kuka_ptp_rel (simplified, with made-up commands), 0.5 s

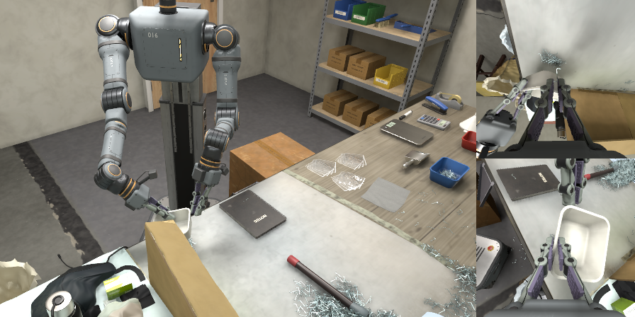R joints 46 -14 31 40 -76 72, 589 100 98, -6 75 -66, 96 23 18, 8. L joints 18 5 94 17 -88 -31, 589 191 135, 38 -22 -90, 55 83 2, 7. Torso joints 753. Camera 1469 377 930, -83 -6 -56, -9 100 3

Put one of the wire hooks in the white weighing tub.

R: PTP_REL {A1 0.50, A2 0.06, A3 -0.95, A4 0.22, A5 0.34, A6 -0.26}
R: GRIP(0.4)
L: PTP_REL {A1 2.30, A2 -4.05, A3 -10.39, A4 -1.29, A5 13.06, A6 -0.47}
L: GRIP(0.0)
